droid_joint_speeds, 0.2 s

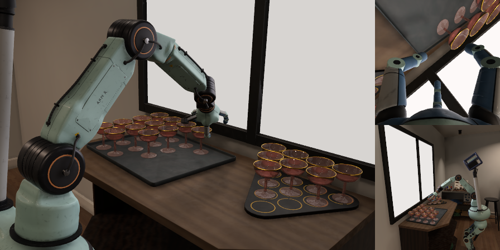R joints -3 27 91 58 26 -80, 662 129 165, 57 40 -72, 58 42 70, 95, tips 0 -32 147, 58 33 147, -58 33 147. Torso joints 254. Base. Camera -383 -818 581, 67 69 -28, 72 -70 2

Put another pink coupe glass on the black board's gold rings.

[-0.28, 0.35, -0.54, -0.28, 0.08, 0.34, 0.33, 0.000, 0.000, 0.000, 0.000, 0.000, 0.000, 0.000, 0.000, 0.000, 0.000, 0.000, 0.000, 0.00]
